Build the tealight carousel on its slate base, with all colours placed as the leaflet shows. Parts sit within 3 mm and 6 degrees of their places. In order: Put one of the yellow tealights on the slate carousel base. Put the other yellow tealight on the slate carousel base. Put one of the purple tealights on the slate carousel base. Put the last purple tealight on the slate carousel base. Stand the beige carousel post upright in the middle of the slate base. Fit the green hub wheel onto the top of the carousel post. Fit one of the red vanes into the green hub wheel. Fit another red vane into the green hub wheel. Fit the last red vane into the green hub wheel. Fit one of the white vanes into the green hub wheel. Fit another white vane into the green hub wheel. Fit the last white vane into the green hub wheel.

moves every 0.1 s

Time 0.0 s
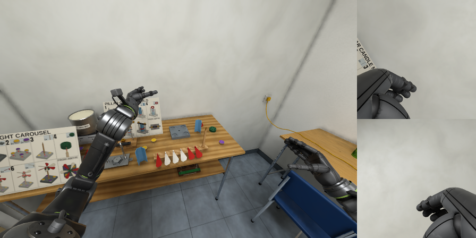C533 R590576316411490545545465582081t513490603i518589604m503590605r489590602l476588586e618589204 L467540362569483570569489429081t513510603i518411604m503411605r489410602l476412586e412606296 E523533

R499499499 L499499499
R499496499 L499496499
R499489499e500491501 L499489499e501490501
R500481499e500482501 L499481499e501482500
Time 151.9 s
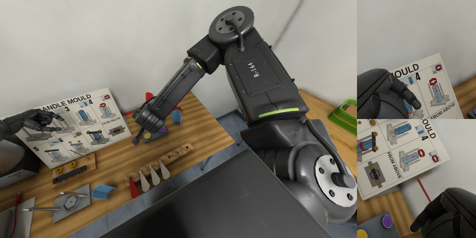C554 R460610321506597524421490561008t513525604i513554605m505537562r492534555l482532550e530529331 L388589308554582521527507404016t513481605i513440606m505464562r491467556l482467550e376571203 E473554

R507520459503474498500
R504521459503474498500
R501520459503474498500e483512499
R498521460503475497500
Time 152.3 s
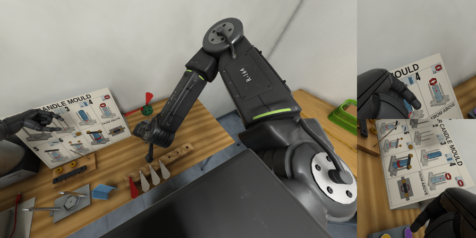C554 R461617308501596529407490535008t513525604i513554605m505537562r492534555l482532550e527534332 L388589308553582521527507404016t513481605i513440606m505464562r491467556l482467550e376571203 E473554

R495520461503475497500
R492520461503475497500
R489519462503474498500e482524498
R487520462502474498500e487533499
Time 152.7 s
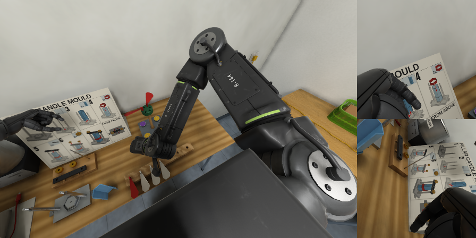C554 R458624296496595532401493507008t513525604i513554605m505537562r492534555l482532550e519539330 L388589308553582521527507404016t513481605i513440606m505464562r491467556l482467550e376571203 E473554

R485519463502474498500e490537499
R483519465502475498500e490538498 Le500500502
R481520466503475498500e490539496
R480520467503475498500e489537494
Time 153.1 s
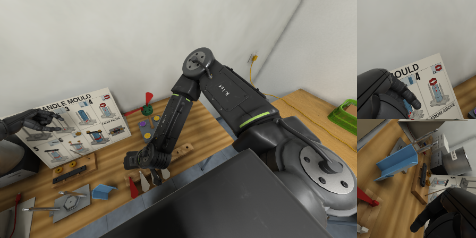C554 R452630284489594533402496478008t513525604i513554605m505537562r492534555l482532550e515551330 L388589308553582521527507404016t513481605i513440606m505464562r491467556l482467550e376571203 E473554

R479523467503476498500e488538492
R478527467502478498500e487541489
R480527473502483499500e490541488
R486523482501489500500e495534490
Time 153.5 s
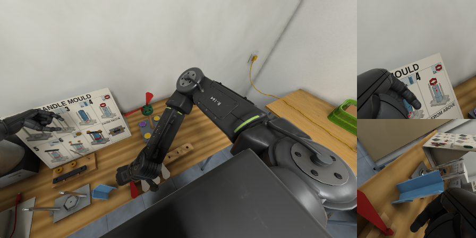C554 R445639274484593532411500454008t513525604i513554605m505537562r492534555l482532550e511564326 L388589308553582521527507404016t513481605i513440606m505464562r491467556l482467550e376571203 E473554

R493515491e500523494
R498508497e502512498
Re502506499
hold
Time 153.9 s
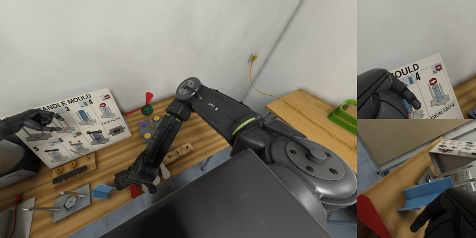C554 R443642271482593532413500450008t513525604i513554605m505537562r492534555l482532550e511570325 L388589308553582521527507404016t513481605i513440606m505464562r491467556l482467550e376571203 E473554

hold
hold
R499505503e505508500
R498511505e510517499
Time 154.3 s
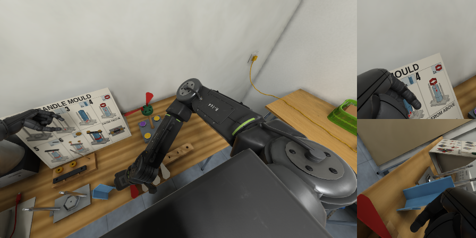C554 R443643272482593532413500450008t513525604i513554605m505537562r492534555l482532550e511570325 L388589308554582521527507404016t513481605i513440606m505464562r491467556l482467550e376571203 E473554

R497519508e514525497
R496523509t500502500i500498500e515528495
R497522509500500500500t500504500i500495500e513525495
R498516506t500504500e510520495
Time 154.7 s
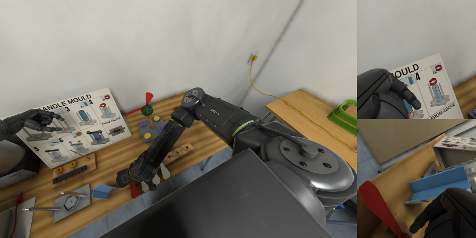C554 R441650275482593532413500450004t513527604i513551605m505537562r492534555l482532550e515579323 L388589308553582521527507404016t513481605i513440606m505464562r491467556l482467550e376571203 E473554

R500509503t500504500i500495500e506511497
Rt500504500i501495500e503505499
R501501500500500500500i501495500
Rt500504500
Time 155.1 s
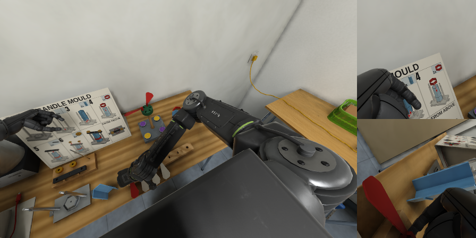C554 R441652275482593532413500450000t513531604i514547606m505537562r492534555l482532550e517582323 L388589308554582521527507404016t513481605i513440606m505464562r491467556l482467550e376571203 E473554

R501499500t500504500i500500499
Rt500501500i500495499
Rt500505498i501491497m500500499r500500498l500501498
Ri502490497m500500497l501500498
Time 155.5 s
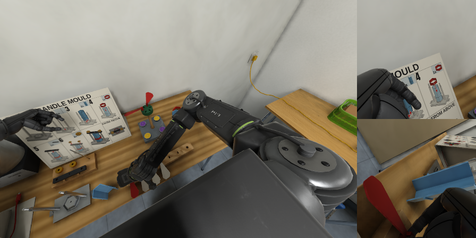C554 R441652275482593531413500450000t513532605i514546606m505537561r492534554l482533549e517581323 L388589308554582521527507404016t513481605i513440606m505464562r491467556l482467550e376571203 E473554

Rt501507498i502489497r500500497l501500498
Ri502491497m500500497l501500498
R502498500t501508498i501491497m500500497r500500498
R502496500r500500498l500500498
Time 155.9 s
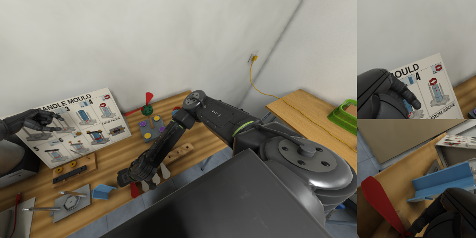C554 R441652275482593531413500450000t513532605i514545606m505537557r492534552l483533547e517581323 L388589308554582521527507404016t513481605i513440606m505464562r491467556l482467550e376571203 E473554

R502491500m500500497r500500498
R501485500
R501480500
R502476500r500501499l500501499
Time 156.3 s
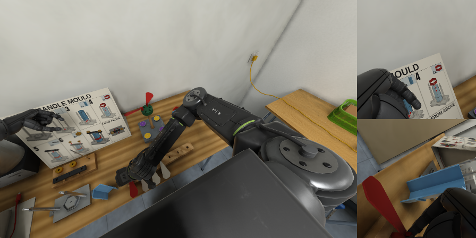C554 R441647275482593531413500450000t513532605i514545606m505537555r492534550l482533546e517579324 L388589308554582521527507404016t513481605i513440606m505464562r491467556l482467550e376571203 E473554

R501468505499498500500
R500459512498495499500
R498453524495490496500
R498453537492485493500
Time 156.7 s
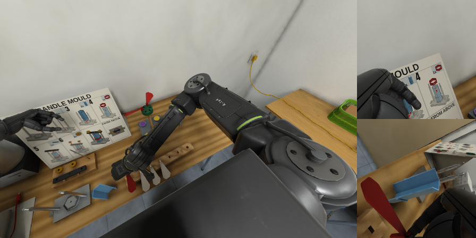C554 R440635280482594528417501444000t513532605i514545606m505537555r492535550l482534545e517568328 L388589308554582521527507404016t513481605i513440606m505464562r491467556l482467550e376571203 E473554

R496457543490483491500e494401507 Le500500501
R495464544491485493500e489408496
R492470543494489495500e494437494
R491475542496490497500e508481501
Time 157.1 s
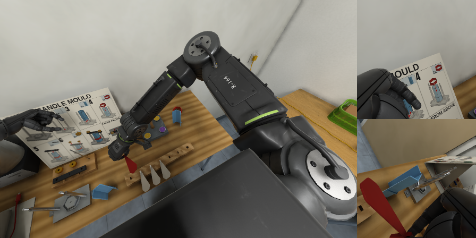C554 R439624294487598517428502431000t513532605i514545606m505537555r492535550l482534545e516540329 L388589308554582521527507404016t513481605i513440606m505464562r491467556l482467550e376571203 E473554

R494474547498487497500e523515509
R501471553499483498500e532532513
R510468559501482501500e533525511
R518467561504484504500
